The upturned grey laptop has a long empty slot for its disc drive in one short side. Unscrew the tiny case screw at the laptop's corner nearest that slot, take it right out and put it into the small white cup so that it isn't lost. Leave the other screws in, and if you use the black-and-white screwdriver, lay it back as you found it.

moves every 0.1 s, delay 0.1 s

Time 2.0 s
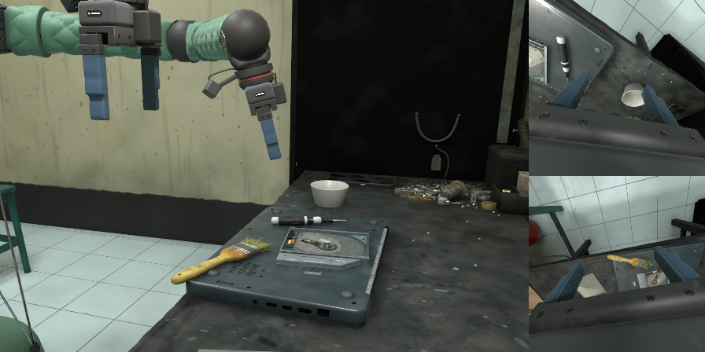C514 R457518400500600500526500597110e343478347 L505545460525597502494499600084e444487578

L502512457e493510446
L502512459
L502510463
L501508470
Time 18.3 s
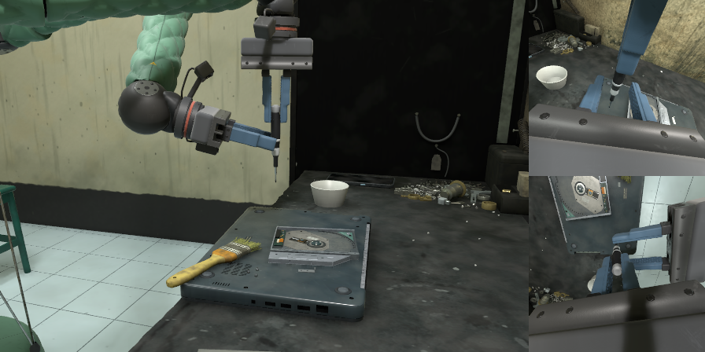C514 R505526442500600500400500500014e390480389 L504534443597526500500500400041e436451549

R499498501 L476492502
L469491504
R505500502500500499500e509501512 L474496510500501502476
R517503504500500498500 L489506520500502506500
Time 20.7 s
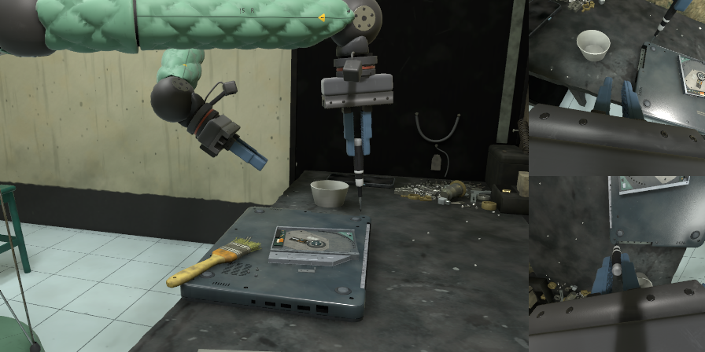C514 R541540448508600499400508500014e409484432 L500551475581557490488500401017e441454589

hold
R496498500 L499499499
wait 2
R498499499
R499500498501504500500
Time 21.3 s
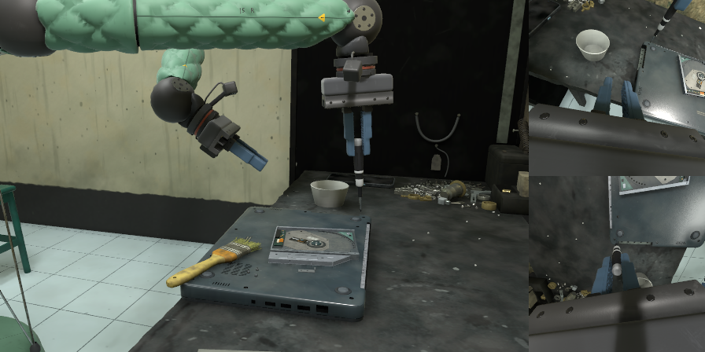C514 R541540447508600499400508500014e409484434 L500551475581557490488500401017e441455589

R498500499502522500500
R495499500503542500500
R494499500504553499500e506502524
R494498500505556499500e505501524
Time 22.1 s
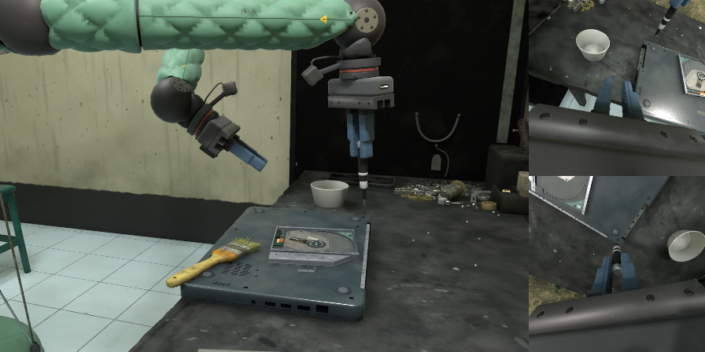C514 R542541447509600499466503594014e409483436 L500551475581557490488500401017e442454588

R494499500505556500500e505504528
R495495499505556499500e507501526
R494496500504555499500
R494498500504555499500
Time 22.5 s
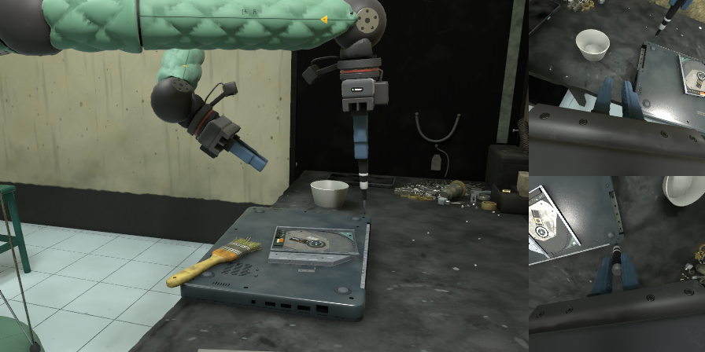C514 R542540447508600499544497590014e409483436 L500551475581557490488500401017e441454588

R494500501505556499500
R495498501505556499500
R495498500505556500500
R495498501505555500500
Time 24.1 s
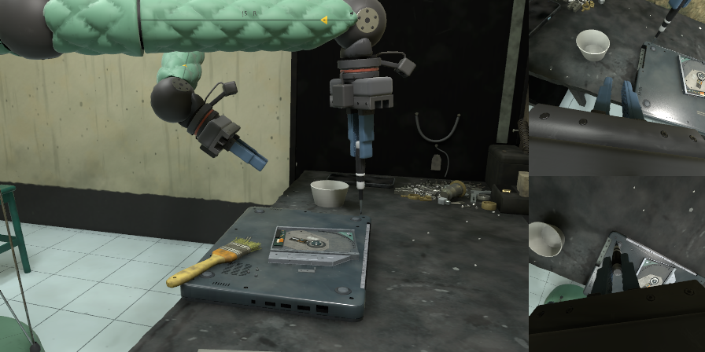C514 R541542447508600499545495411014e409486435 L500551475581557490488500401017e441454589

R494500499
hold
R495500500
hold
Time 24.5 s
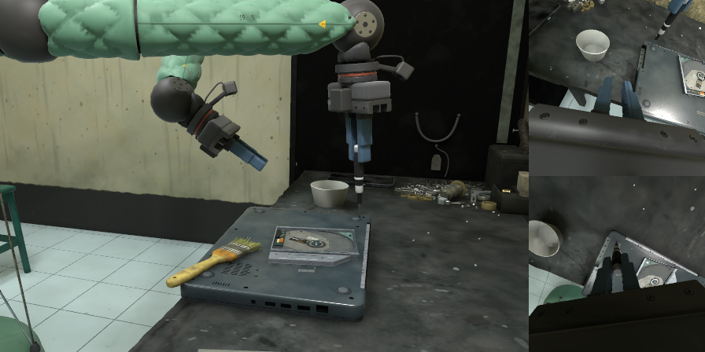C514 R541542446508600499545496411014e409486435 L500551475581557490488500401017e441455589

hold
R495498500
R495496500
R495498500
R495500500500497499500
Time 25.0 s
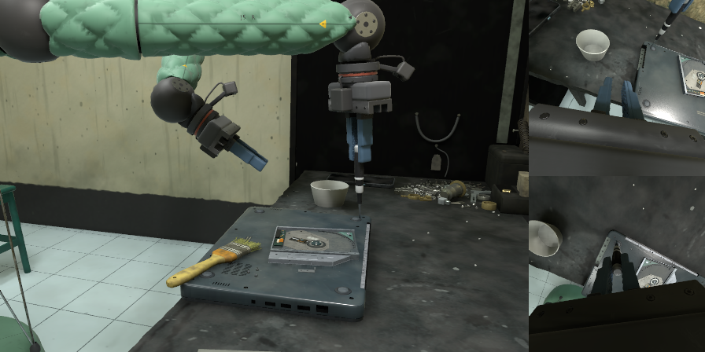C514 R541542446508600499545496411014e409486435 L500552475581557490488500401017e441455588

R494501500499480499500
R495500500497461500500e505499524
R496500499496451500500
R497500499495449500500
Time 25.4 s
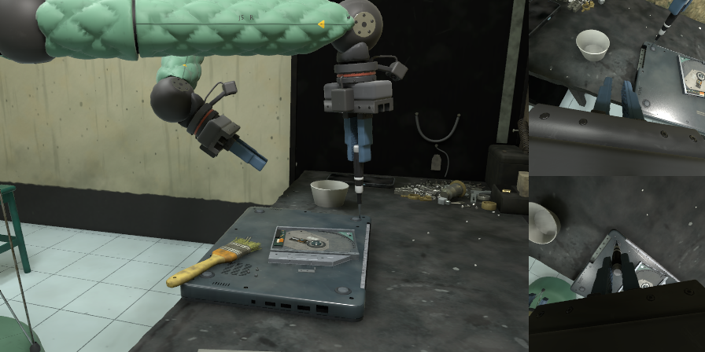C514 R541542446508600499574493433014e409485433 L500551475581557490488500401017e441454588

R496500499495449500500
R496500500495449500500
R496500499495450500500
R496500499496453500500
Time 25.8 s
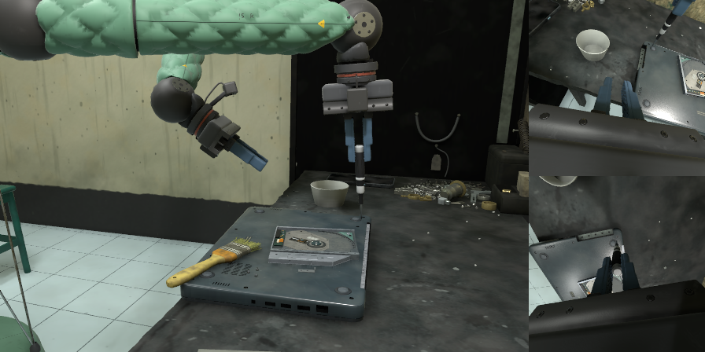C514 R541542446509600499600491501014e409485432 L500551475581557490488500401017e441455588

R496500500497469500500
hold
hold
hold
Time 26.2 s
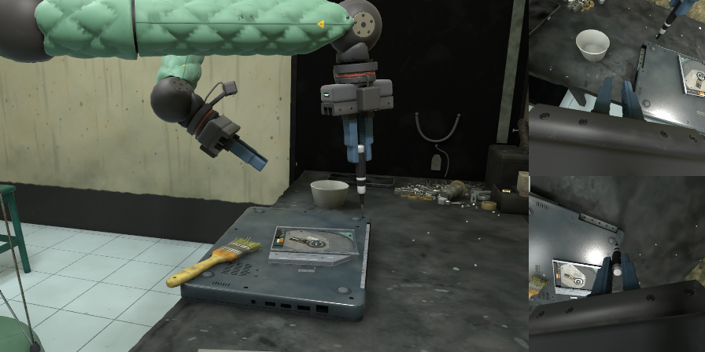C514 R541543446509600498593492537014e408486432 L500551475581557490488500401017e441455588

R496500499
R495500499500496500500
R495500499498477500500e505500519
R496500499496457500500
R497500499494446500500
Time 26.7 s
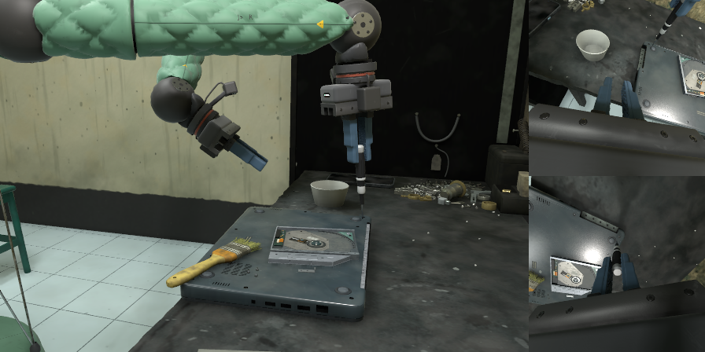C514 R541543446510599499582492557014e408485430 L500551475581557490488500401017e441455588

R497500500494445500500
R497500501495444499500
R497500500495443499500e506503518
R497499500495444500500
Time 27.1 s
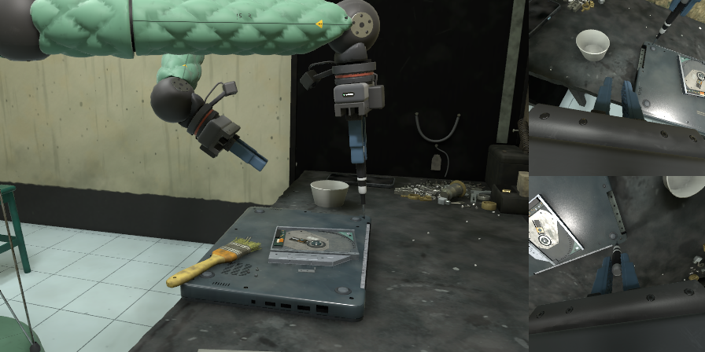C514 R541543446512599499516499599014e407485429 L500551475581557490488500401017e442454588

R497499500494443500500
R496500501494443500500 L498500500
R496499500495443500500
R496499501495443500500
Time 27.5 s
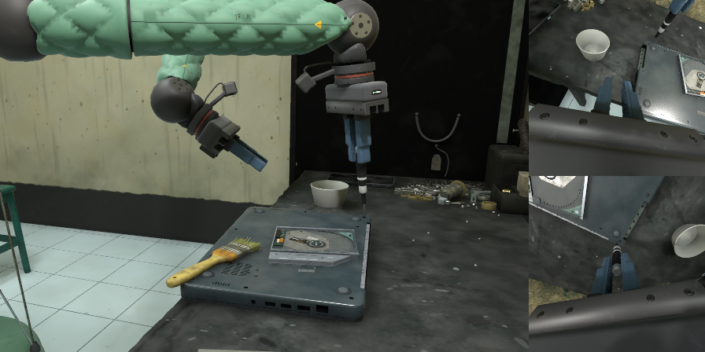C514 R541543446512599500439507579014e407486428 L500551475581557490488500401017e442454588

R496499500494444500500e509500525
R496499500494445500500e509499527
R497499500495448501500e509502530
R497499501497467501500
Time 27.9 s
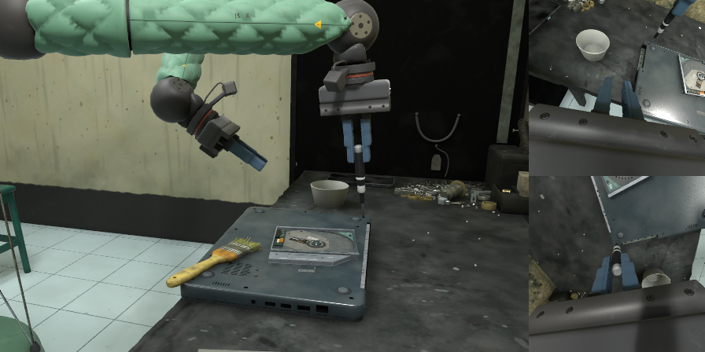C514 R541543446511599502401511509014e408484429 L500551475581557490488500401017e441454588

R496500500498486500500
R496500500
hold
R496499500
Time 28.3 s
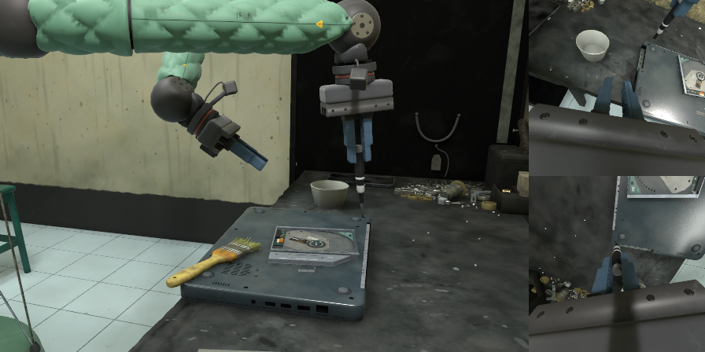C514 R541543446511599502401511488014e408484429 L500551475581557490488500401017e441455589

R496497500
R497494500
R497494503498501500500
R497494506495504500500
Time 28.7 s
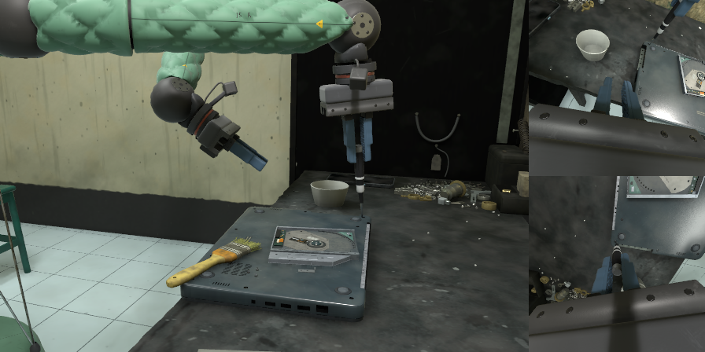C514 R541542446510599501401511488014e408484429 L500551475581557490488500401017e441455589

R497496505498521500500
R497497503503542500500
R496499500506554499500
R495499501507557499500
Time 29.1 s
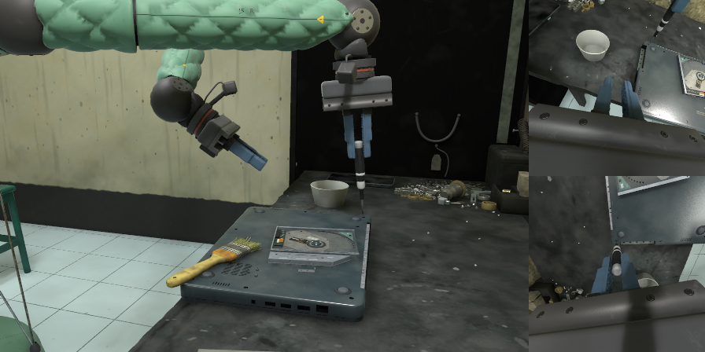C514 R541541448510600497405510528014e409484432 L500551475581557490488500401017e441455589

R495498500507556499500e507503525
R496498501507556499500e508501527
R497497501507557499500
R496498500507556499500
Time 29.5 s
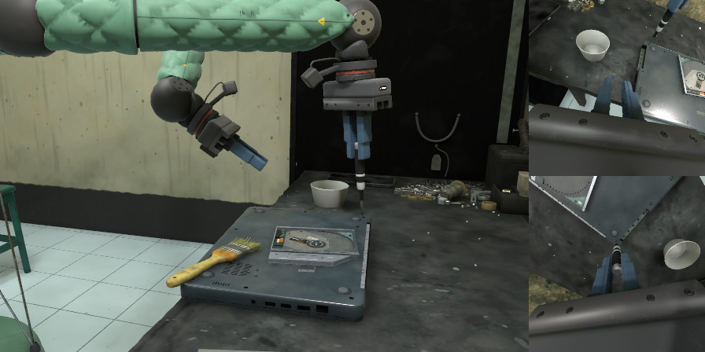C514 R541541448509600499455505589014e409484432 L500551475581557490488500401017e441454589

R496499500507555500500
R497498500506553500500
R497498501506555499500e504502519
R496497500506555499500
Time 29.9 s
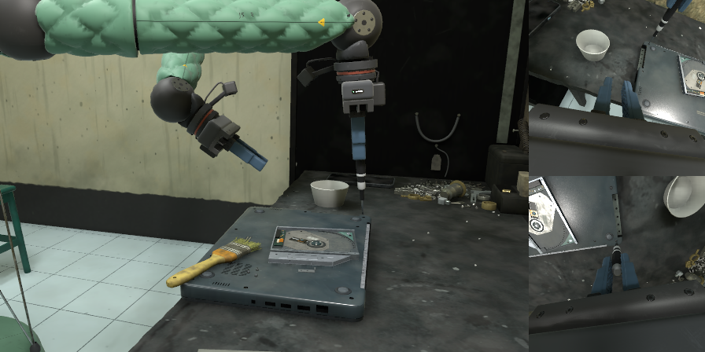C514 R541542448509600501532496595014e408485431 L500551475581557490488500401017e441455589

R497496498507555499500
R497497501507554499500
R497499500507555499500
R497498500507555499500e505502515
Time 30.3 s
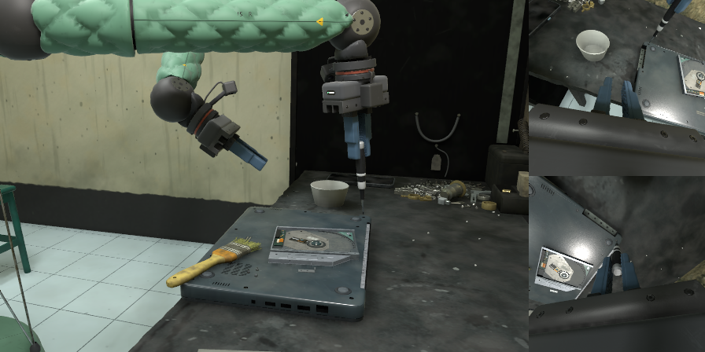C514 R541541448512599502590489543014e408486429 L500551475581557490488500401017e441455589

R497498499506554499500
R498496499506554499500
R498498500507554499500
R497499500507554499500
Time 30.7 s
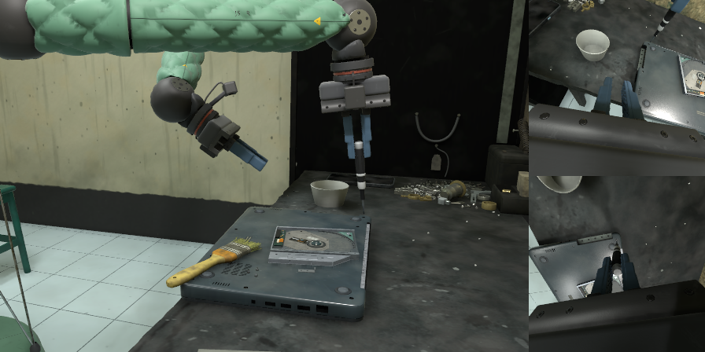C514 R541541448514599501593487465014e407486427 L500551475581557490488500401017e441455589

R497498500506555499500e507502520
R498498500506548500500
R498497500503528499500
R497499500501509500500
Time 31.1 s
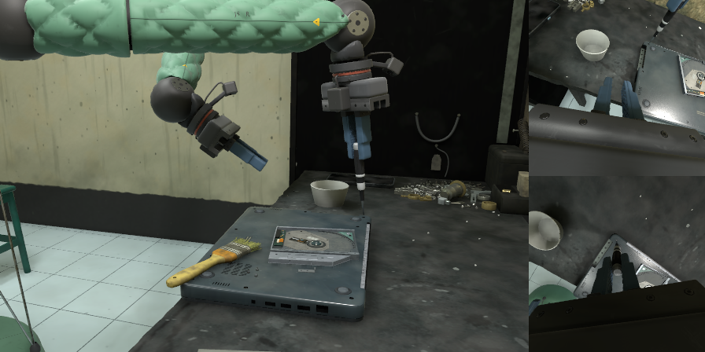C514 R542541448514599500547493412014e407485426 L500551475581557490488500401017e441455589

R497498500
R497498500500500500500
hold
hold
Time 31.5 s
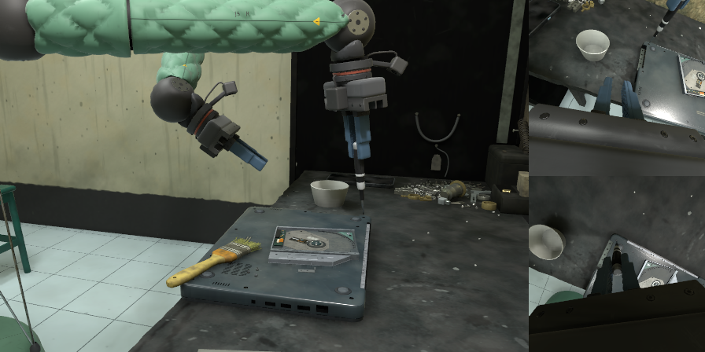C514 R541541448515599499544493411014e407485426 L500551475581557490488500401017e441455589

hold
hold
hold
R497497499
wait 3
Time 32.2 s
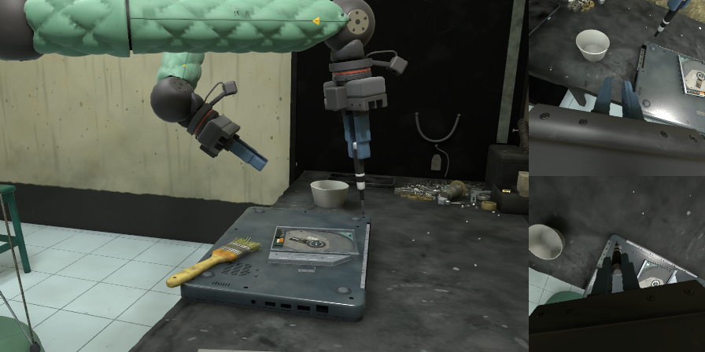C514 R541541448515599499544493411014e407485426 L500551475581557490488500401017e441455589

R498500501
R498502502
R498504502
R498503500
R497501500
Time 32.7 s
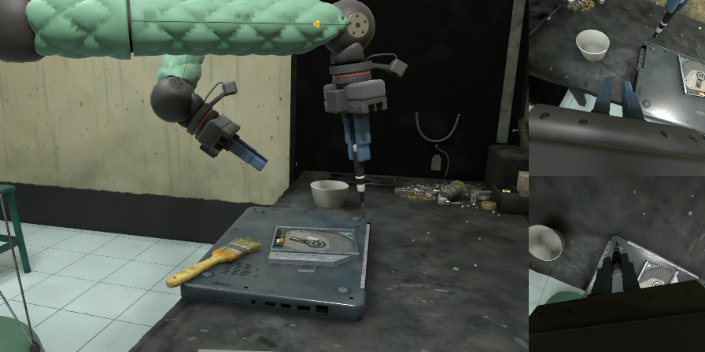C514 R541543448514599499544493411014e407486427 L500551475581557490488500401017e441455589

R497501500
hold
hold
hold
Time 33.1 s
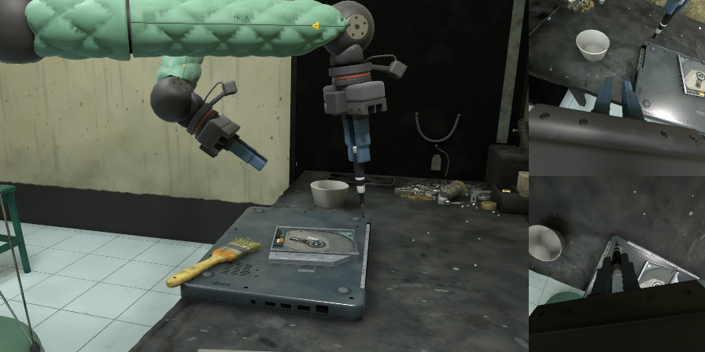C514 R541543448515599499544492411014e407486427 L500551475581557490488500401017e441455589

R497501500500497500500
R497501500498480500500
R497501500496461501500
R498501500494451501500
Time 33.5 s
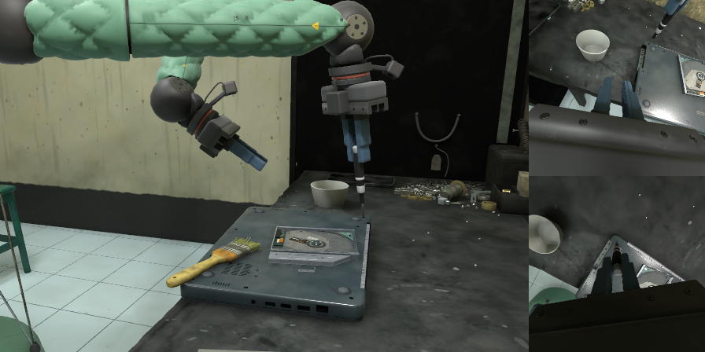C514 R541543448514599500573489433014e407487427 L500551475581557490488500401017e441455589

R497502501494449501500e507501525
R497501501494448501500
R497502500494448500500
R497501501494450500500
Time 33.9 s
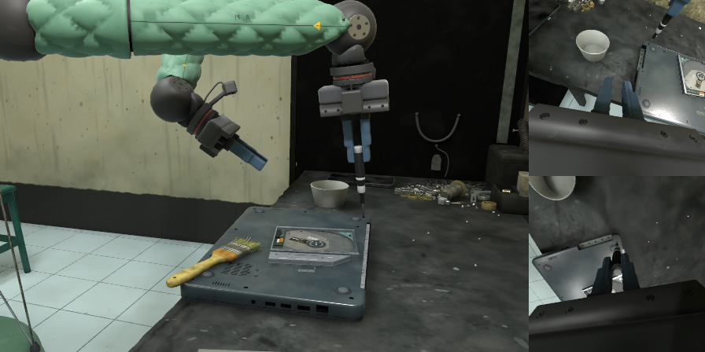C514 R541543448513599501599487492014e407486428 L500551475581557490488500401017e441455589

R497502500495453501500
R497501501496469501500
hold
hold
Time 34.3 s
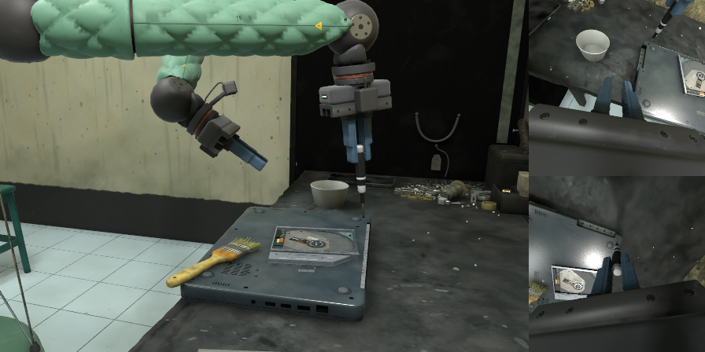C514 R541543448512599501592489537014e408486430 L500551475581557490488500401017e441455589

R497502500501499500500
R497502500
hold
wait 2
R497501500500497500500
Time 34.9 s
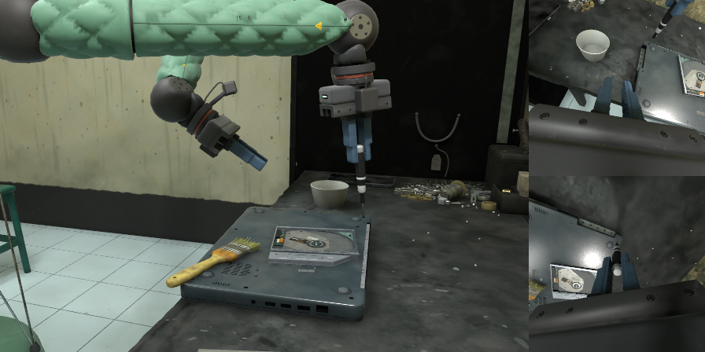C514 R541543448512599501592489537014e408486430 L500551475581557490488500401017e441455589

R496501500498479500500
R496501500496459500500
R496501500494448501500e506501528
R496501500494446501500e508499530
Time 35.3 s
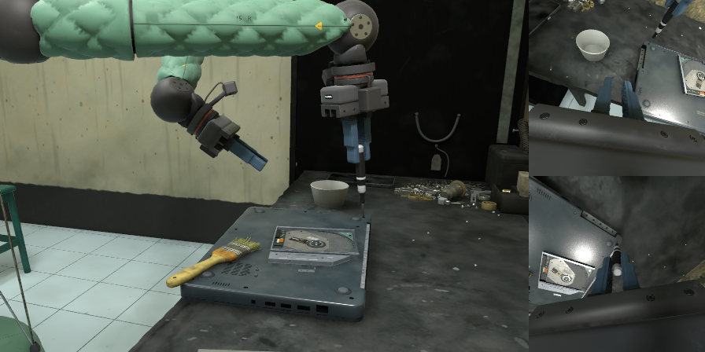C514 R541543448511599501571491569014e408486430 L500551475581557490488500401017e441455589

R496501500494444501500
R496502500493444501500
R496502501493444501500
R496502500493442501500
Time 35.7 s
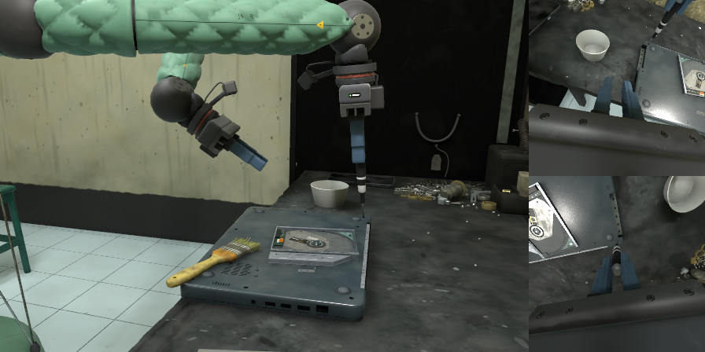C514 R541543448510600499501501600014e409485432 L500551475581557490488500401017e441455589

R496502500493442501500
R496502500494444501500e504503522
R496502499494445501500
R497502499494444501500
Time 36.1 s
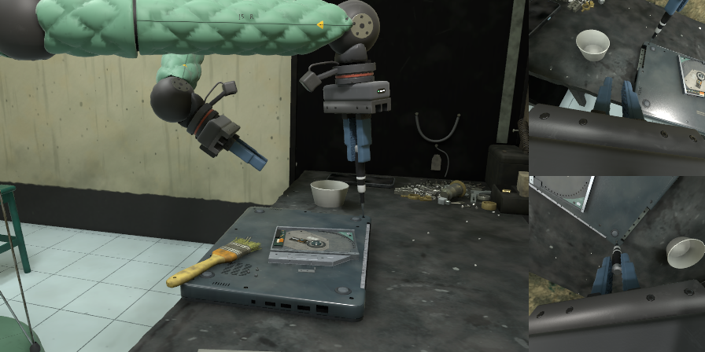C514 R541543448510599497427509568014e408484432 L500551475581557490488500401017e441455589

R497502500493443501500
R497502501493445501500
R497502500495462500500
R496502500498483500500
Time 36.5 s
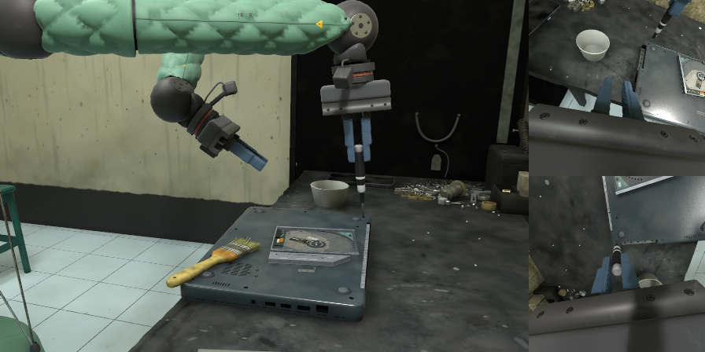C514 R541543448512599496401511495014e408485430 L500551475581557490488500401017e441455589

hold
hold
R497502500498480501500e507502523
R498502500495460501500
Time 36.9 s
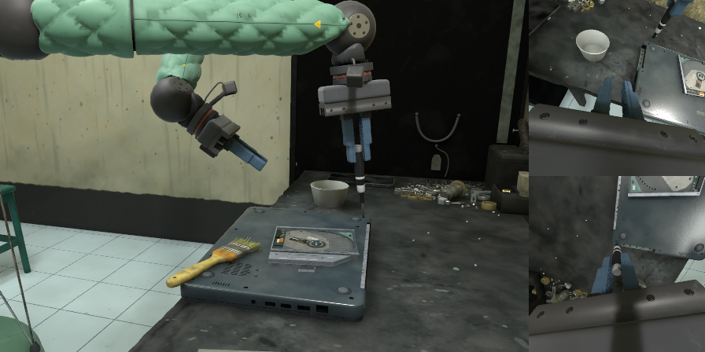C514 R541543448513599496402512485014e408484429 L500551475581557490488500401017e441455589

R498502500494451501500
R498502500494450501500
R497502499494450501500
R497502499494449501500e504506516
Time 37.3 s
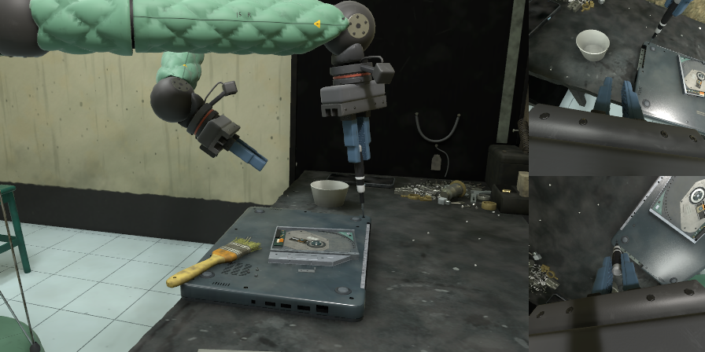C514 R541543448514599496435506425014e408485428 L500551475581557490488500401017e441455589

R497501499494451501500
R498501500494453501500
R498499500496470500500
R497497500
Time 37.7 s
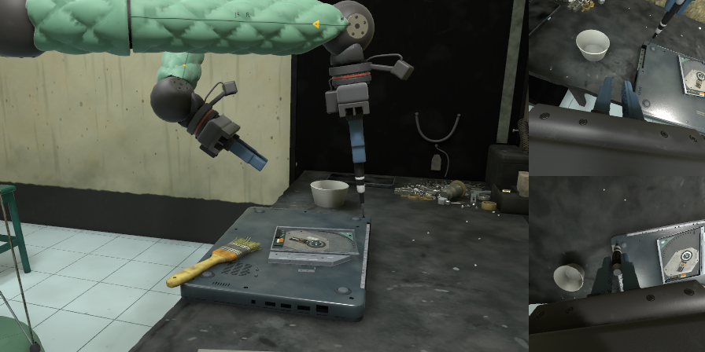C514 R541543448515599498496499400014e407485427 L500551475581557490488500401017e441455589

R497496500
R497495500501503500500
R497495500503522500500
R497497500505543499500e509502525
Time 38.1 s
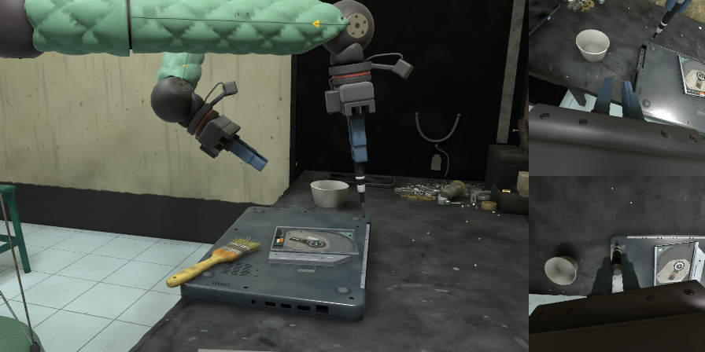C514 R541542448515599498495499400014e407484426 L500551475581557490488500401017e441455589

R497499500507554499500
R497497500507557499500
R497497500507558499500
R496498500507557499500e509504531
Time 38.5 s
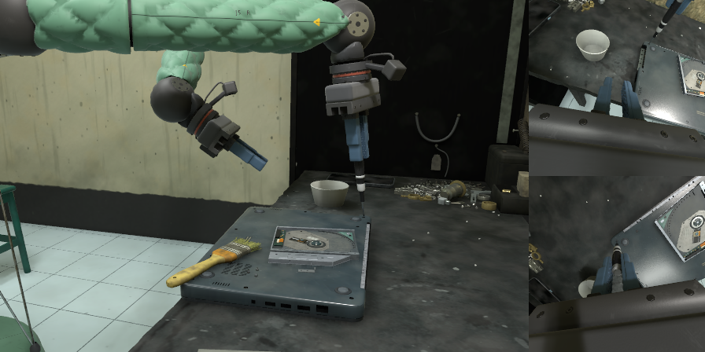C514 R541542448514599497427508432014e408484428 L500551475581557490488500401017e441455589

R496498500507559499500e509503530
R496498500508559499500e509503530
R496501500508559499500e509508530
R497498500507557499500e509506531
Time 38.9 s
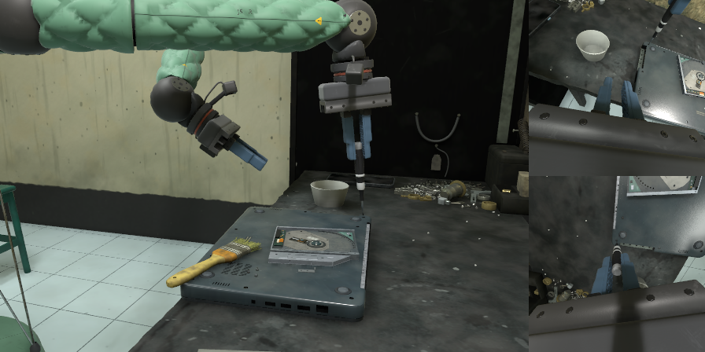C514 R541542448511599497401512511014e408484430 L500551475581557490488500401017e441454589

R496498501507558500500
R496497500507557499500
R496497500507558499500
R496499500507557499500e506502526
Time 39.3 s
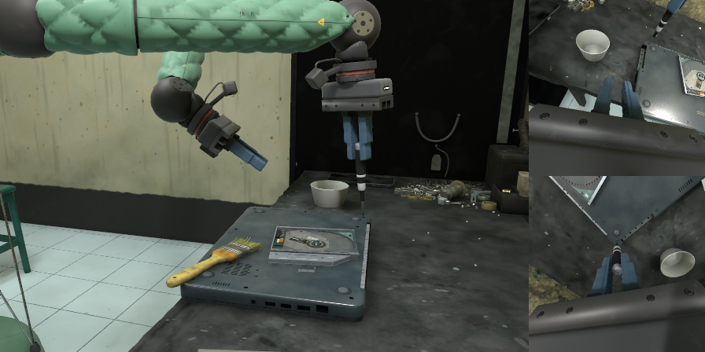C514 R541542448510599498442508581014e408485432 L500551475581557490488500401017e441455589

R496498501507557499500
R497496500507555499500
R496497501508555499500
R496499501507556499500
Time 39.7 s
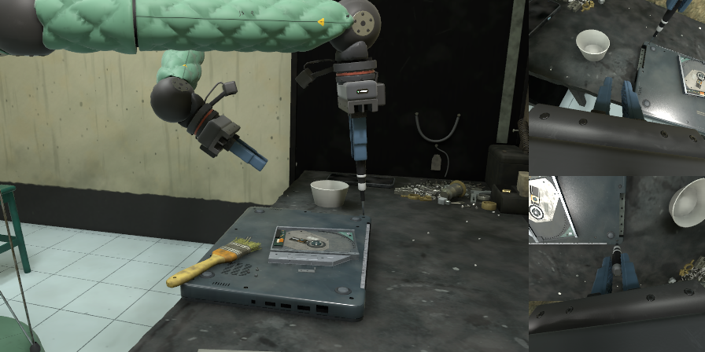C514 R541542448510600500520498598014e408484431 L500551475581557490488500401017e441455589

R497499499507555499500
R497499500507555499500e506503519
R497498500507555499500
R497496500507556499500
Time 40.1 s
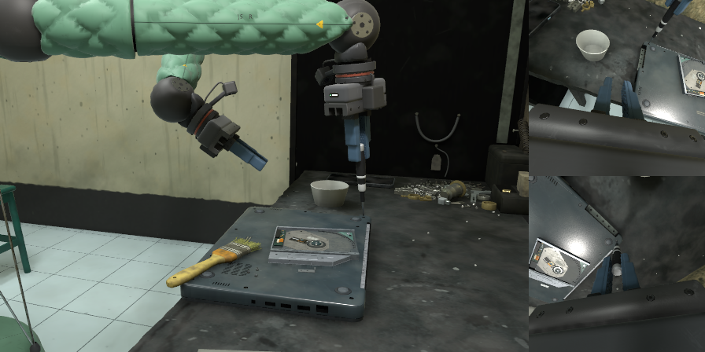C514 R541543448511599501584490553014e408484429 L500551475581557490488500401017e441455589

R497498500507555499500
R498498499507555499500
R498498500507555499500e506504519
R497498500507555499500
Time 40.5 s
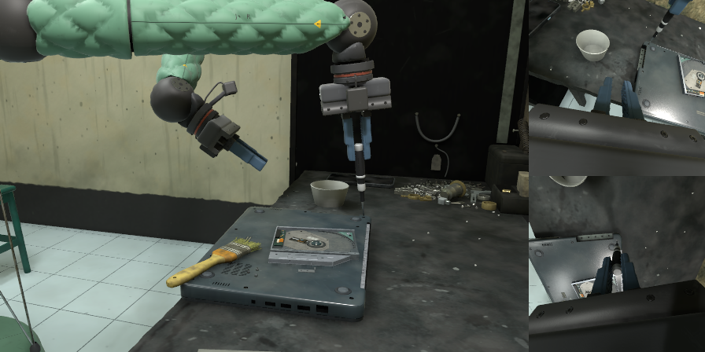C514 R541542448514599501596487474014e407486427 L500551475581557490488500401017e441455589

R497497500506555499500
R497498500506553499500
R498501500504536499500
R498504500502512500500
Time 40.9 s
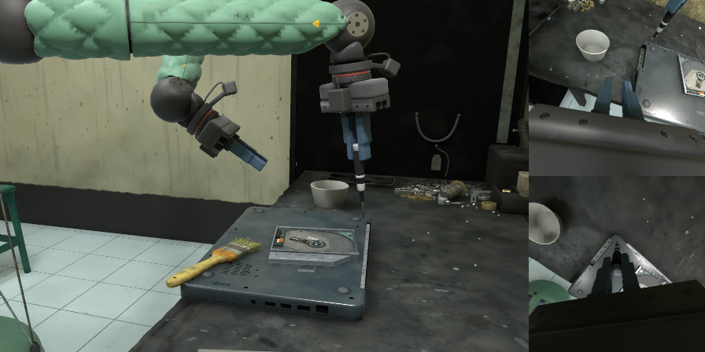C514 R541542448515599499551492415014e407487426 L500551475581557490488500401017e441455589

R497503500498482500500e507503521
R497502501495458500500
R497501500494447501500
R498501500493446501500
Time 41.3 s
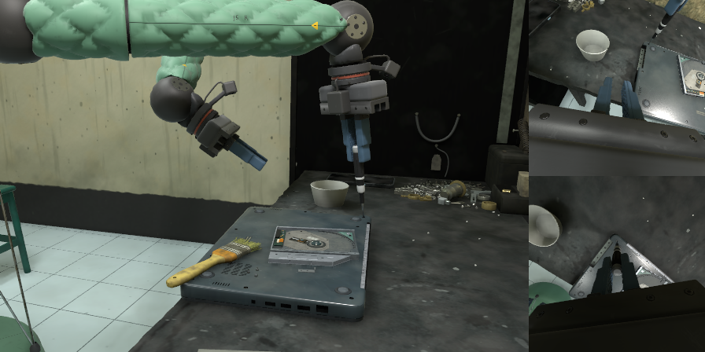C514 R541543448515599500577488437014e407487427 L500551475581557490488500401017e441455589

R497501501494446501500e508502526
R497501501494446501500
R497501501494451500500
R497501501496470500500
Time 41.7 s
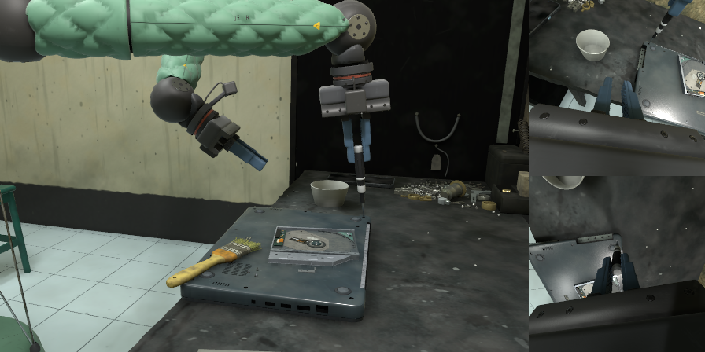C514 R541543448513599501599487508014e407486428 L500551475581557490488500401017e441455589

R497501500499488500500
hold
hold
hold
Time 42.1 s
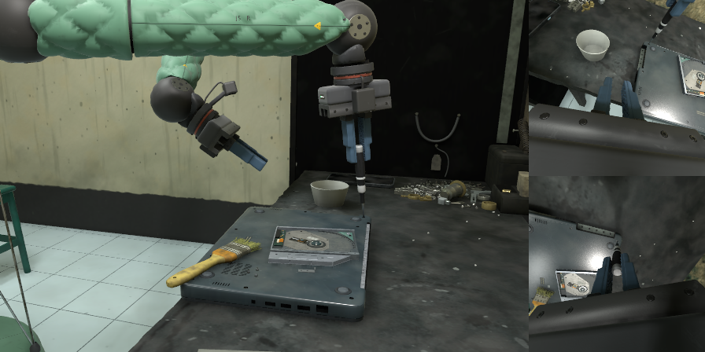C514 R541543448513599501596487526014e408486428 L500551475581557490488500401017e441455589

hold
R497501500498478500500
R497501500495455501500
R497501500493445501500e507501530
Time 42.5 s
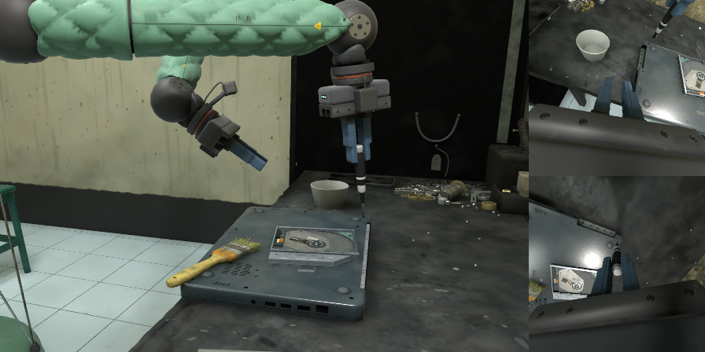C514 R541543448512599502584489554014e408486430 L500551475581557490488500401017e441455589

R496501501493444500500
R496501500493444500500
R497501499493444501500
R497501500493445501500
